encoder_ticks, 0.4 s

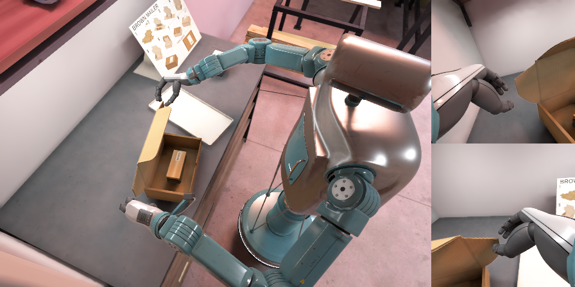R joints 71 39 -61 102 33 -65 107, 637 -130 198, 37 60 -71, 85 -52 0, 26, tips 15 27 124, 21 68 125, 4 67 125. L joints 46 49 -23 99 60 -54 32, 612 276 192, 29 -47 -84, -95 -3 -31, 26, tips 15 -26 124, 21 -67 125, 4 -67 125. Torso joints 316. Base. Camera 397 540 957, 2 -56 -83, -99 -12 5
2859,2489,1352,3206,2426,1309,3264,26,15,27,124,21,68,125,4,67,125,2571,2606,1783,3175,2729,1433,2407,26,15,-26,124,21,-67,125,4,-67,125,316,0,0,2048

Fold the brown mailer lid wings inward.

2856,2479,1349,3201,2415,1309,3269,26,15,27,124,21,67,125,4,68,125,2616,2547,1790,3138,2642,1360,2608,26,15,-26,124,21,-67,125,4,-67,125,316,0,0,2048
